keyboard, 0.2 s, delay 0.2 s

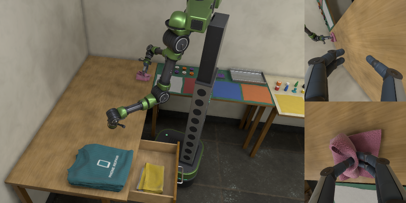R -20 1312 1939, -21 95 -22, 26 28 93, 0, tips 0 -8 143, 12 8 144, -12 10 145. L -185 1236 1230, 16 56 82, -40 79 -46, 51, tips 0 35 145, 12 -34 147, -12 -33 146. Base. Camera 2113, 3 65 76, 100 -5 0

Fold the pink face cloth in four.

R> d1 w3 i2 l1 z16 thumb 0 -14 4 index 0 10 2 middle 0 10 3
